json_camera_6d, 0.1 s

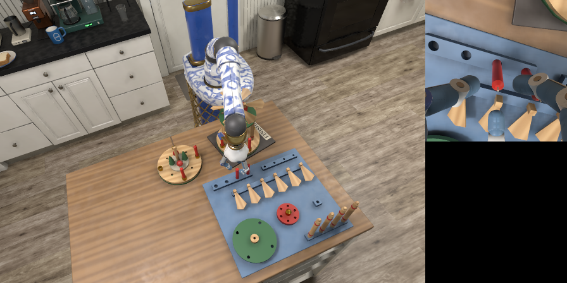R 97 99 1076, 9 60 79, 98 -18 2, 38, tips 0 -27 146, 23 14 147, -23 14 147. Base. Camera 1033, -8 -61 -79
{"arm": {"position": [0.097, 0.099, 1.076], "rotation": [-0.156, -0.780, 0.607, 0.984, -0.178, 0.024], "gripper": 0.038, "thumb": [0.000, -0.027, 0.146], "index": [0.023, 0.014, 0.147], "middle": [-0.023, 0.014, 0.147]}, "base": [0.000, 0.000, 0.000]}

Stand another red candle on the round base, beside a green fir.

{"arm": {"position": [0.099, 0.100, 1.078], "rotation": [-0.156, -0.779, 0.607, 0.984, -0.179, 0.023], "gripper": 0.038, "thumb": [0.000, -0.026, 0.146], "index": [0.023, 0.014, 0.147], "middle": [-0.023, 0.014, 0.147]}, "base": [0.000, 0.000, 0.000]}
